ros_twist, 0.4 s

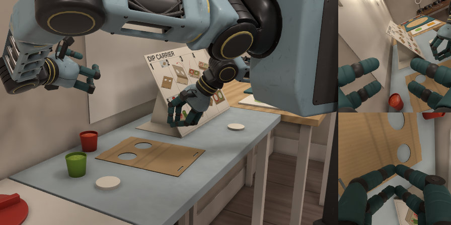R 454 132 957, 46 40 -79, 76 28 59, 0, tips 19 -5 130, 19 8 130, -19 7 130, -19 -7 130. L 439 389 1139, 59 -80 -11, -75 -50 -43, 37, tips 19 27 111, 19 -27 111, -19 -27 111, -19 27 111. Base. Camera -490 626 1307, 86 -43 -29, -45 -90 0

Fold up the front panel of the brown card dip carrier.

right_twist: {linear: {x: -0.046, y: 0.059, z: 0.001}, angular: {x: -0.08, y: -0.33, z: 0.24}}
right_gripper: {position: 0.000}
right_thumb: {thumb_x: 0.000, thumb_y: 0.000, thumb_z: 0.000}
right_index: {index_x: 0.000, index_y: 0.000, index_z: 0.000}
right_middle: {middle_x: 0.000, middle_y: 0.000, middle_z: 0.000}
right_ring: {ring_x: 0.000, ring_y: 0.000, ring_z: 0.000}
left_twist: {linear: {x: 0.000, y: 0.000, z: 0.000}, angular: {x: 0.00, y: 0.00, z: 0.00}}
left_gripper: {position: 0.037}
left_thumb: {thumb_x: 0.000, thumb_y: 0.000, thumb_z: 0.000}
left_index: {index_x: 0.000, index_y: 0.000, index_z: 0.000}
left_middle: {middle_x: 0.000, middle_y: 0.000, middle_z: 0.000}
left_ring: {ring_x: 0.000, ring_y: 0.000, ring_z: 0.000}
cmd_vel: {linear: {x: 0.000, y: 0.000}, angular: {z: 0.000}}
